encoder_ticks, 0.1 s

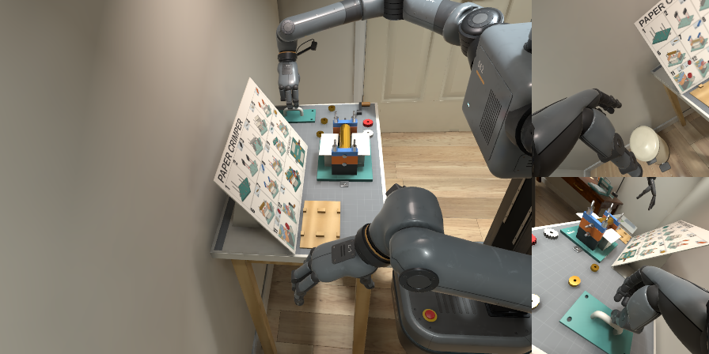R joints 70 74 -72 74 133 -75 -81, 596 -335 874, 0 1 -100, 3 100 1, 15, tips 17 32 122, 25 62 124, 6 64 123, -13 40 66. L joints -25 87 38 105 -92 67 -172, 479 426 998, 0 0 -100, -100 -1 0, 96, tips 17 13 122, 29 -106 123, 6 -107 125, -18 -107 121. Torso joints 568. Base. Camera 481 778 1609, 17 -70 -69, -99 -10 -14
2842,2886,1234,2890,3560,1195,1129,15,17,32,122,25,62,124,6,64,123,-13,40,66,1758,3042,2480,3241,1003,2809,90,96,17,13,122,29,-106,123,6,-107,125,-18,-107,121,568,0,0,2048

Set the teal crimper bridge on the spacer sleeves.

2853,2870,1217,2837,3568,1185,1108,24,17,26,124,25,67,125,6,67,125,-13,40,67,1758,3042,2482,3240,1004,2811,89,96,17,13,122,29,-106,123,6,-107,125,-18,-107,121,567,0,0,2048
